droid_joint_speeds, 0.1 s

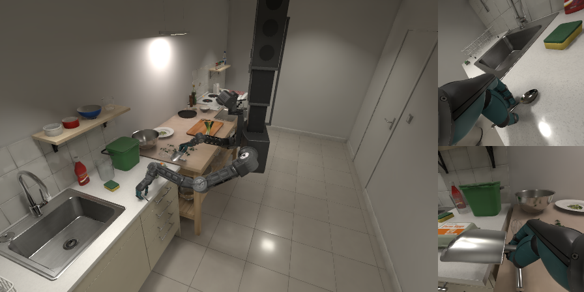R joints 15 37 -20 117 25 -64 72, 579 -188 66, 29 55 -78, 91 -42 4, 0, tips 16 46 121, 22 53 126, 6 45 123, -11 53 119. L joints 58 18 -45 55 10 -85 72, 735 284 15, 1 1 -100, -64 -77 -1, 19, tips 14 -29 125, 21 -64 125, 4 -64 125, -12 -65 122. Torso joints 371. Base. Camera 163 1379 1088, 5 -86 -50, -100 -8 4

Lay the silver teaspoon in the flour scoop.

[0.00, 0.00, 0.00, 0.00, 0.00, 0.00, 0.00, 1.00, 0.000, 0.000, 0.000, 0.000, 0.000, 0.000, 0.000, 0.000, 0.000, 0.000, 0.000, 0.000, 0.02, 0.00, 0.01, -0.01, 0.00, -0.01, -0.01, 0.83, 0.003, -0.027, 0.004, 0.000, 0.024, -0.007, 0.000, 0.026, -0.005, 0.000, 0.025, 0.000, 0.000, 0.000, 0.000, 0.00]
